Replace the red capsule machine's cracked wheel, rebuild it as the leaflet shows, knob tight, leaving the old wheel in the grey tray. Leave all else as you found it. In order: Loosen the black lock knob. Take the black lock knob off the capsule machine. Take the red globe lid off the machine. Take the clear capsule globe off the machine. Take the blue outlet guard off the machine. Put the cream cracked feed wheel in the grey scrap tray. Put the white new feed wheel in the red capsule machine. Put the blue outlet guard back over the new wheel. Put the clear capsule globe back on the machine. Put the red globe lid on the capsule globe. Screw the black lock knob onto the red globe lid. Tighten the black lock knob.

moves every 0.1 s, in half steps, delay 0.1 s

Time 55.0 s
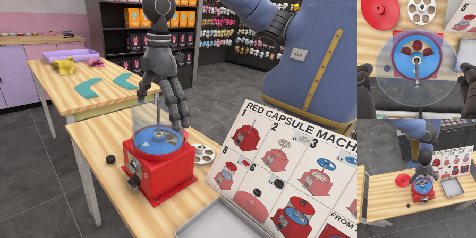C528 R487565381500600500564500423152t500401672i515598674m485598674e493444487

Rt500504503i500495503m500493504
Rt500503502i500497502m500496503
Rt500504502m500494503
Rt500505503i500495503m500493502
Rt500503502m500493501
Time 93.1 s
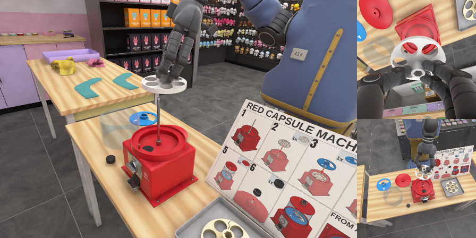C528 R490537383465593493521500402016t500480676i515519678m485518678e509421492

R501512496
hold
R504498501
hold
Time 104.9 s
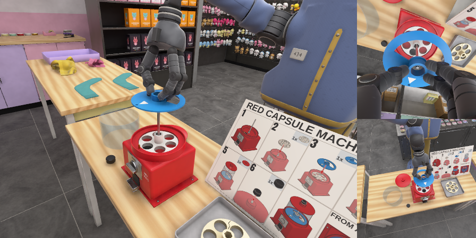C528 R487552382488596475583496445029t500474676i515527678m485525678e487452510

R502584498
R502594500
R502582500t500508498m500494498e482546489
R502564500t500509497i500493498
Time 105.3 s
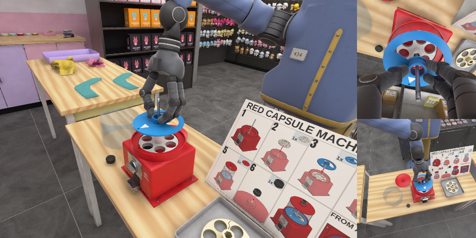C528 R487570381488596475583496444030t500473676i515526678m485525678e483461507

R504540499t500510497i500492498m500493498
R504528501t500509497
R504520501t500507498i500494498m500495498
R502520500
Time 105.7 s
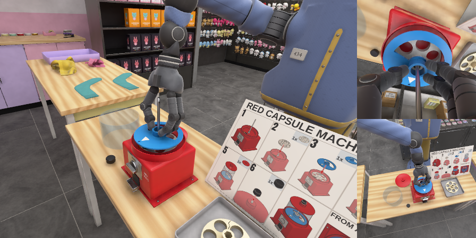C528 R487579382488596475583496444030t500474676i515527678m485525678e481466506

R502520498
R502518498
hold
R504500501
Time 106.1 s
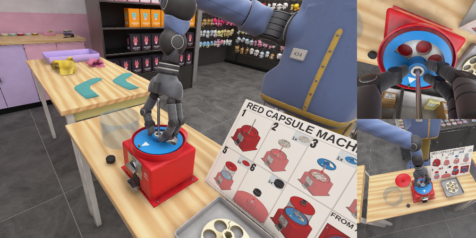C528 R487584382488596475583496444030t500474676i515527678m485525678e480469505

hold
hold
Rt500505499i500495499m500496499
R502498498t500502500i500498500m500499500
Rt500499500i500501500m500501500
Rt500498500i500502500m500502500
Rt500497500i500503500m500503500
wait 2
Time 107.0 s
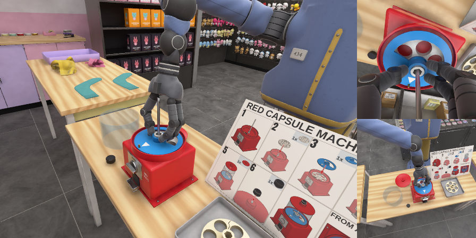C528 R487584382487596475583496445034t500472676i515529678m485528678e480469505

Ri500500499
R502494500t500495500i500502500m500503500
R502476500t500493500i500503500m500504500
R502454500m500504500e509476506
R506444501t500497500
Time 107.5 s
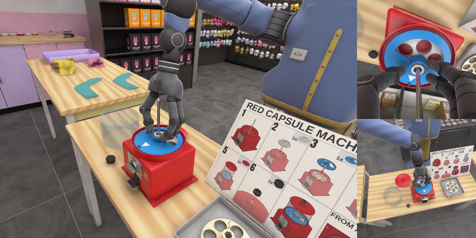C528 R487581382487596475583496444043t500466676i515532678m485531678e480469506

R509446506
R519452521i500501500m500501500
R526462539t500496500i500505500m500505500
R530470550502502500500t500488500i500514500m500513500e507482542
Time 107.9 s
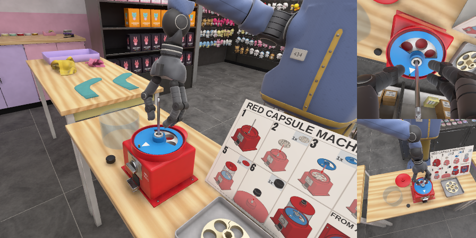C528 R489571385487596475583496444046t500465676i515533678m485533678e482462509

R525478557504504499500t500481500i500520500m500520500
R497488566507506497500
R466498573509508495500m500510500
R439506573509510493500e501514559
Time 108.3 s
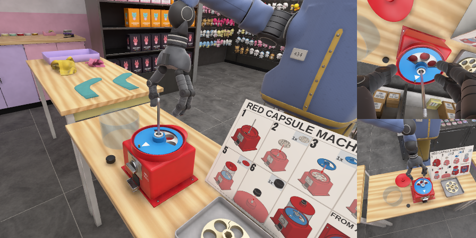C528 R491567398488597478581497442082t500447676i515551678m485552678e483460519

R426510571511510494500e500512549
R418512566511512494500e500514536
R417516560513512494500e498516526
R416520557511512494500e495522515
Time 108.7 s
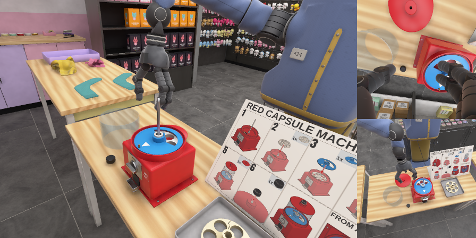C528 R474570413491599485576497435085t500445676i515553678m485553678e484462530

R414522555511512494500e494518511
R414528553511514494500e493518503
R415534549511512494500
R422542544509512493500
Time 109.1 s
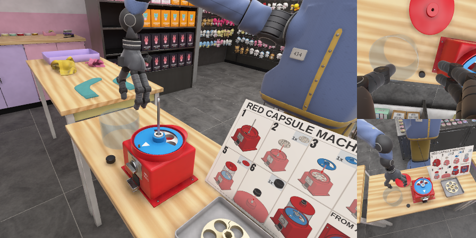C528 R456576425496600494570498429085t500445676i515553678m485553678e483465533

R429548539509510495500
R453546527507508497500
R478538513
R493520505502502502500
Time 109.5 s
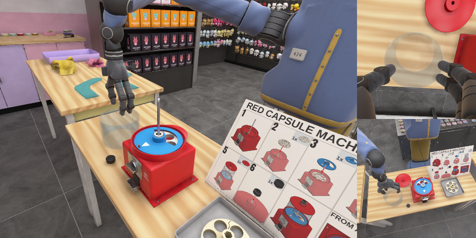C528 R442587432501600499565499424085t500445676i515553678m485553678e480471531

Re497500491
hold
hold
hold
